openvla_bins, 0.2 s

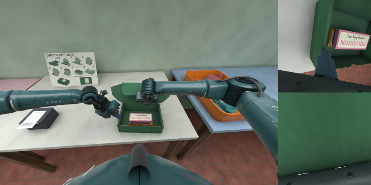R 42 62 579, 1 39 92, 100 2 -2, 0. L -115 136 524, 42 60 68, 91 -25 -34, 0. Base. Head 0 41. Camera 542, 0 -75 -66

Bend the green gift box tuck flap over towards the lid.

127 133 111 118 128 127 0 128 128 128 128 128 128 0 128 128 128 128 128
